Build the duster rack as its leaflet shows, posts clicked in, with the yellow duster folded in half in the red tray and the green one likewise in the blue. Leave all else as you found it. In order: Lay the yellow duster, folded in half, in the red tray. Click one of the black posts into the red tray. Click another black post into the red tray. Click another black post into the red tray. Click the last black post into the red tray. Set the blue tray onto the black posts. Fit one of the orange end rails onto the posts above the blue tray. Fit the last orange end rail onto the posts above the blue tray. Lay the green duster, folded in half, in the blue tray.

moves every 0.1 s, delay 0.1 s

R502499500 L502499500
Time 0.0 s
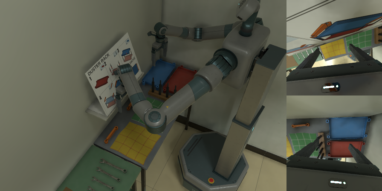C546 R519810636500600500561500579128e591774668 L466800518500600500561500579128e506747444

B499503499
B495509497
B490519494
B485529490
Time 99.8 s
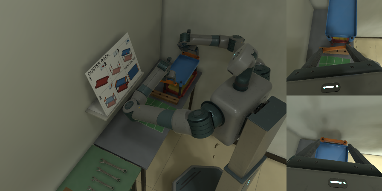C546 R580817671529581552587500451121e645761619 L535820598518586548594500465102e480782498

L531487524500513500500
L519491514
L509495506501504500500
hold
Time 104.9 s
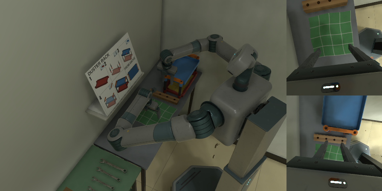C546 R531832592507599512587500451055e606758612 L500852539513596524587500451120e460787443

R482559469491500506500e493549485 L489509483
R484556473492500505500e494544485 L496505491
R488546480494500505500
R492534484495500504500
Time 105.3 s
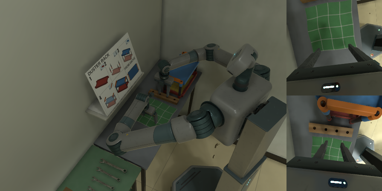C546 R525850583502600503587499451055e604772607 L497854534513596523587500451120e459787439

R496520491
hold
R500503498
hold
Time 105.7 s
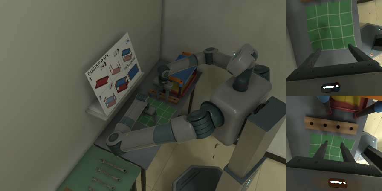C546 R523855581500600500587500451055e604776606 L497854534512596523587500451120e459787439

hold
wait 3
L502498501
hold
hold
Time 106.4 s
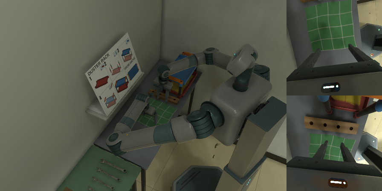C546 R523855581500600500587500451055e604776606 L497854534513596523587500451120e459787439

hold
hold
R500510500 L501510500499500500460
R500521501 L500521500499500500460
R499533501 L500533500500500500460
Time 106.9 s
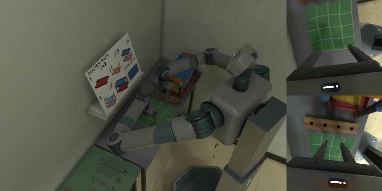C546 R523858581500600500587500451055e604778605 L497857535513597522587500451120e460788440

R499537501 L499537501e507513501
R499534500 L500534501500500501460
R500527500 L500527500500500501468
R501517500 L501517500
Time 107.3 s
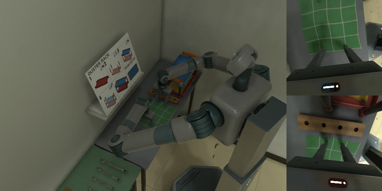C546 R523869581500600500587500451055e603784602 L497868535513597522587500451055e462792440

hold
R502504500
hold
hold
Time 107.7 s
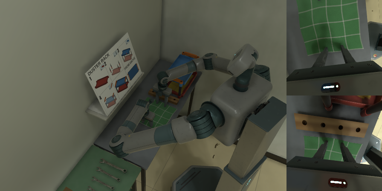C546 R523870581500600500587500451055e603784602 L496869535512597523587500451055e462792440

hold
hold
R502504500500499500490 L501502499500500500490
R502504500500499500490 L501502499500500500490
R502504500500500500490 L500502500500500500490
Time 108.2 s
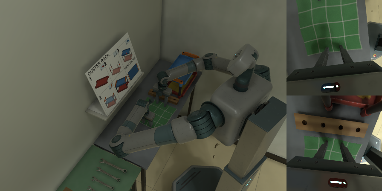C546 R523870581500600500587500451045e603784602 L497869535513597523587500451046e462792440

R501504500500500500490 L500502500500500500490
R501504500500500500490 L500502500500500500490
R502504500500500500490 L500502500500500501490
R502504499500500500490 L500502499500500501490
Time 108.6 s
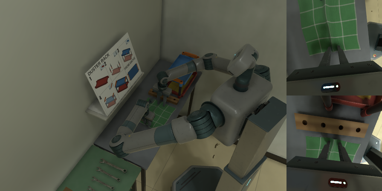C546 R522870581500600500587500451027e603784601 L497869535513597523587500451027e462792440

R502504499500500500490 L500502499500500500490
R502504499500500500490 L500502499500500500491
R502504500500500500491 L500502499500499500491
R502504500500500500492
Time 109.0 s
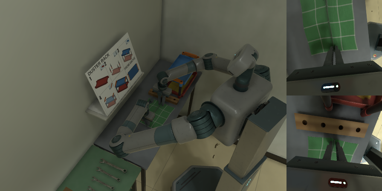C546 R523870581500600501587500451009e603784601 L497869535513597523587500451008e462792440

R502504500499500500495
hold
hold
R503504499500500500500
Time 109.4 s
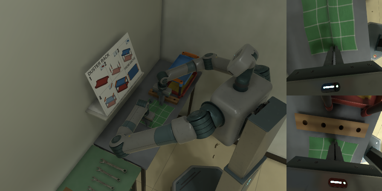C546 R522870581500600500587500451003e603784602 L497869535512597523588500452008e462793440

hold
hold
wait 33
R503499499e498497501 L501498499
R503491499 L501490499
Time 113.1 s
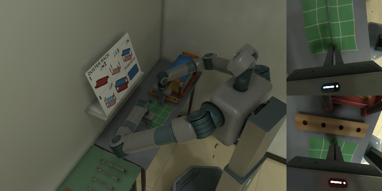C546 R522870581500600500587500451003e603784602 L497869535512597523588500452008e462793440

R502480499 L501479499500500500495
R502467500 L501466499
R501457500 L501457498
R502451500 L501451499
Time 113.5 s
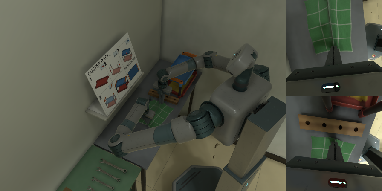C546 R523862581500600500587500451003e604780604 L496861535512596523588501452002e460789439

R501448500e498471510 L501448499
R501446501 L501446499
R502447500 L501447499
R502448500 L501449499
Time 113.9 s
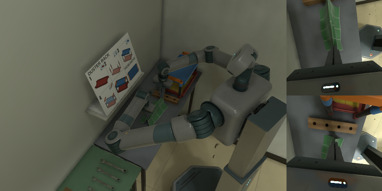C546 R523846581500600500587500451003e604771607 L496845535512596524588501452002e457782440

R502454500 L501454499
R502463500 L501463499
R502475500 L501474499
hold
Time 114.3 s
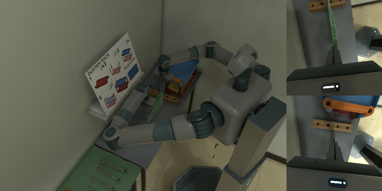C546 R523833581500600500587500451003e604765609 L496832535512596524588500452002e455776441

hold
hold
R501499500
hold
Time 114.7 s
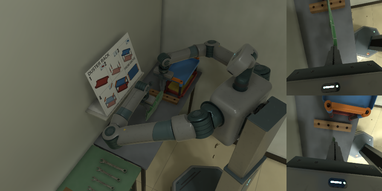C546 R523832581500600500587500451003e603764609 L496830535513596523588500452002e455776442

hold
hold
hold
hold
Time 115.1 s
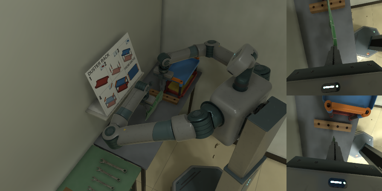C546 R523831581500600500587500451003e603764609 L496830535513596523588500452002e455775442

hold
hold
hold
hold
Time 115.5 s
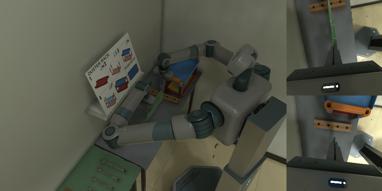C546 R523831581500600500587500451003e603764609 L496830535513596523588500452002e455775442

hold
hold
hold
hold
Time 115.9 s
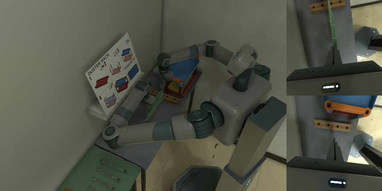C546 R523831581500600500587500451003e603764609 L496830535513596523588500452002e455775442

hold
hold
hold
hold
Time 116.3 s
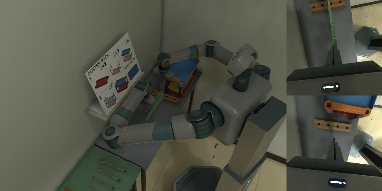C546 R523831581500600500587500451003e603764609 L496830535513596523588500452002e455775442

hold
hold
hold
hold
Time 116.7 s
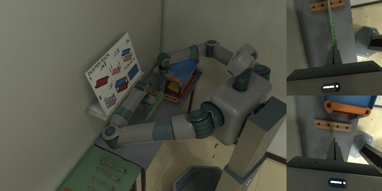C546 R523831581500600500587500451003e603764609 L496830535513596523588500452002e455775442

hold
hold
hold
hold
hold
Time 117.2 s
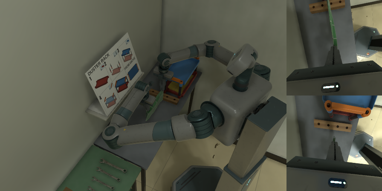C546 R523831581500600500587500451003e603764609 L496830535513596523588500452002e455775442

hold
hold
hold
R504489504 L503489503
R506478509 L505478508
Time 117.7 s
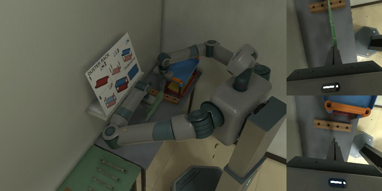C546 R523831581500600500587500451003e603764609 L496830535513596523588500452002e455775442

R509461516 L508461515
R511449522e510469510 L511449521
R513441527e513463511 L513440526
R515437531 L516437529500501500500
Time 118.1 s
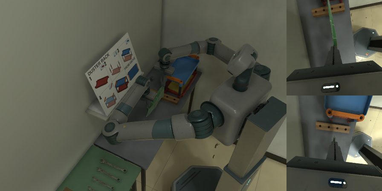C546 R525820586500600500587500451003e607755612 L499819540513596524588500452002e454769451

R517437535 L517437533
R519439538 L519439537501500499500
R521443542 L521443541
R523447546e522468507 L523446545502500499500e514468554
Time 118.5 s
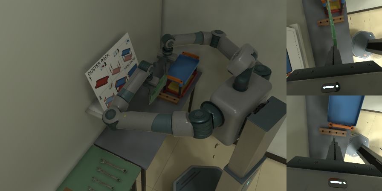C546 R530800597500600500587500451003e613744616 L503799551513596524587500451002e456759467

R524452551e525462507 L525451550e517468555
R526456554e524462505 L526456553
R527461557500500500500 L527462557502500500500
R529466559 L528467559
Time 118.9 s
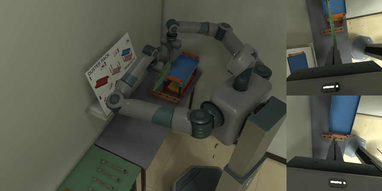C546 R537786613500600499587500451003e622733618 L511784567514596525587500451002e462749485

R529473562 L529473562502500499500
R530479563 L529480563502500499500
R530488564 L530488564
R531496565e511495501 L530496565503499500500
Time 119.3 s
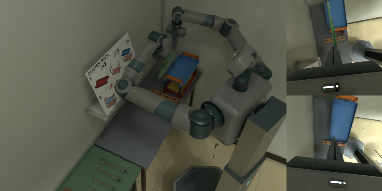C546 R546777633500600498587500452003e628730619 L520776586515595526587499451002e473743502

R531507564 L529508564503499500500
R530517562 L528518562
R528528558 L526530558503500500500
R525538553 L523540553
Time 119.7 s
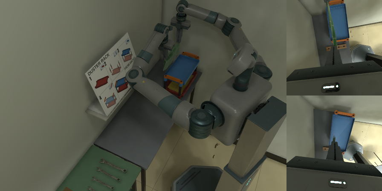C546 R555780654500600498587499451003e631731619 L529778607516595528587500451002e487743517

R521544546 L520546546
R518546538 L516549538502499500500e535520523
R514540528 L512542528
R510530519 L508533519
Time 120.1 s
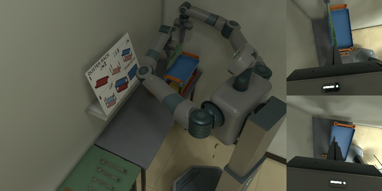C546 R562794669500600498587499451003e630737619 L536792622516594529587500451002e499748524

R506518510 L504521510501500500500
hold
hold
hold
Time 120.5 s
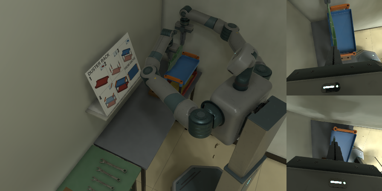C546 R563800673500600499587500452003e630740620 L538798626516594530587500451002e501751526

hold
hold
hold
hold
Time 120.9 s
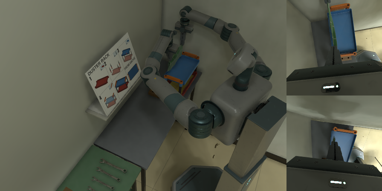C546 R563800673500600499587500451003e630740619 L537799627516594530587500451002e501751526

R499509499 L498509499
R499519500 L498519499
R501530499 L500531498
R504535497 L503536497
R512534492e514517501 L510535492
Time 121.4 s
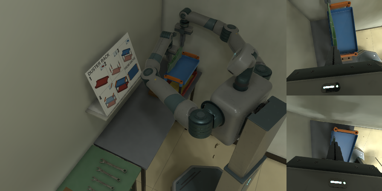C546 R563807673500600499587500451003e630744619 L537805627516594530587500451002e502756525

R519530488 L517531488
R524527485 L523527484
R527526483 L525526483
R527525483 L526526483
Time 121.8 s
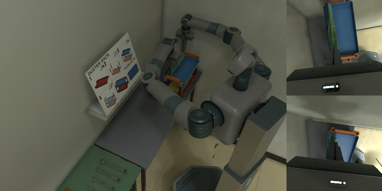C546 R569817670500600499587500451003e640748620 L542816624516594530587501451002e501763524

R527525483 L526526483e503518496
R526525484 L526526483
R526525483 L526525483
R527525483 L526525483
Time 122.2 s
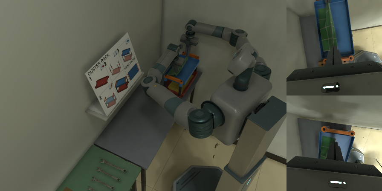C546 R577825666500600500587500451003e651753620 L551824619516594530587501451002e502769522

R527525483 L526525483
R524522485 L523522485
R520518488 L519519486
R513511491 L512511491
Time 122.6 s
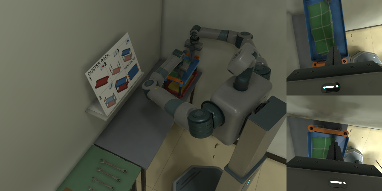C546 R585833661500600500587500451003e660756619 L559832615516594530587501451002e504774521

L506506494
hold
hold
hold
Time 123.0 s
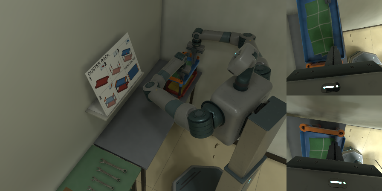C546 R587836660500600499587500451003e661757618 L561834613516594530587501451002e504776521

R501499499500500500517 L499500498500500500517
hold
L499500498
hold
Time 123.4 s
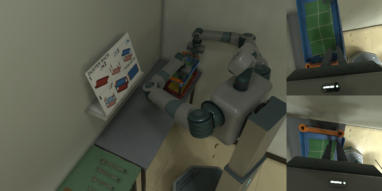C546 R588836660500600499587500451020e662757618 L561835613516594530587500451019e504776521

R500496498 L501496498
R503492497 L503492497
R505487495 L506487495
R508481494 L508481494
R507476494e507489500 L508476494
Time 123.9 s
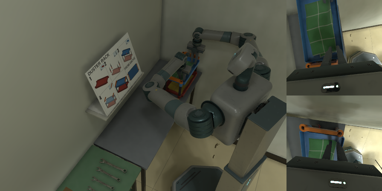C546 R589834659500600499587500451020e664755618 L562833613516594530587501451019e504775521

R506472495e505486501 L506472495
R503471496 L504471496
R502472497 L502472497
R501477498 L501478498
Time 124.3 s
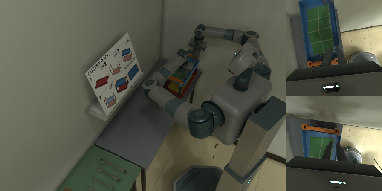C546 R590826658499600500587500451020e666751618 L564824612516594530587501451019e503770523

hold
hold
hold
R500498498 L500498498
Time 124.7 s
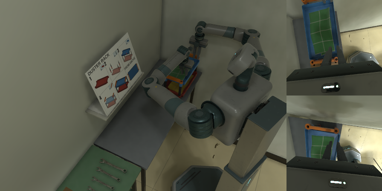C546 R591821658500600499587500451020e666750618 L564820612516594530587501451019e503769523

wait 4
R499498498 L499499498
L499499497
hold
hold
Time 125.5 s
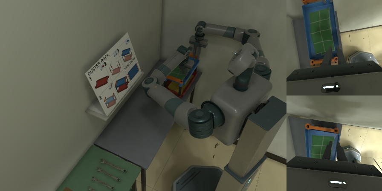C546 R590821658500600499587500451020e666750618 L564820611516594530587500451019e503769523

hold
hold
R500489497500500500540 L500489497500500500540e500490503
R500478493500500500540 L499478494500500500540e497484503
R498466483500500500540 L497466483500500500540e489483498
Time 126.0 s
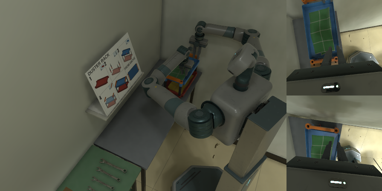C546 R590820658500600499587500451053e666749618 L564819611516594530587500451034e502767523

R496460470500500500540 L496461470500500500540e481485492
R494459456 L494459456500500500540e473485486
R492460447 L492461447
R491462442 L491462442
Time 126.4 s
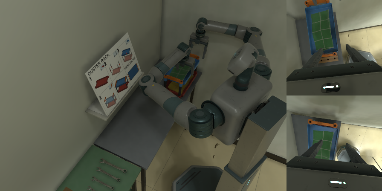C546 R589808649499600500587500451100e669744618 L563807602516594530587501451099e494762519

R491463441 L491464441
R492466444 L492466443
R493469448 L493469448
R495474457 L494474457
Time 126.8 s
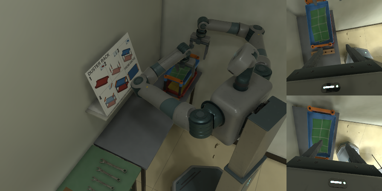C546 R586797631499600500587500451100e670741618 L560796584516594531587501451099e485758513

R496480467 L495481467
R498488480 L497488480
hold
hold
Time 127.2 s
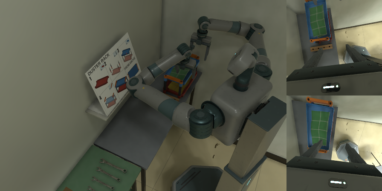C546 R585791622499600500587500451100e669739618 L559790575516594530587501451099e482755510

hold
hold
R500504505500500500460 L502505506499500500460
R501511513500500500460 L503511516499500500460
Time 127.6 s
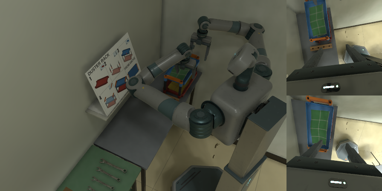C546 R585791621499600499587500451100e669739618 L559790575516594530587500451097e482755510

R502521525500500500460 L506520530499500501460
R504528534501501500468 L507526541498500501469
R504532540 L509530547498500502500
R505535543e495511501 L508533550498500502500
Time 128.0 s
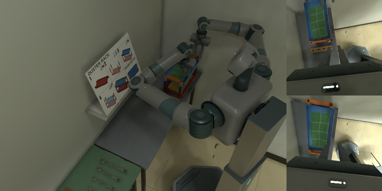C546 R586798629500600499587500451028e669742618 L560796584516595528587500451028e488758515

R504535544501500500500 L509533551
R504536544 L508533551499500501500
R504536545 L508533552499500501500
R504536544 L509534551498500502500
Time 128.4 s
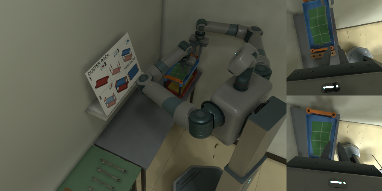C546 R587809644500600499587500451028e668746618 L563807601514596525587500451028e499761523

R504538540 L509535549
R504540533 L508537545499500502500
R503540521 L505540532
R501539510 L503541519
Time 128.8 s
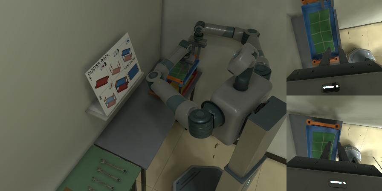C546 R588822657500600499587500451028e664751619 L566819617513597522587500451028e514763530

R500532503 L501537508
R500526500e494509500 L499531502
R500519499e494508500 L500523500
R500515499501500500500e495506500 L500518499
